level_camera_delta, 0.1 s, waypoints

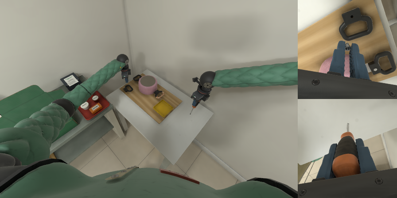R 304 658 446, 0 100 0, 83 0 56, 29. L -191 766 753, 0 100 0, -6 0 100, 9. Base. Head 5 53. Camera 1661, 0 81 59, 100 0 0

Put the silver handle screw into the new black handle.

R501499500500500500471 L478526503500496500491 B500500501 E500500
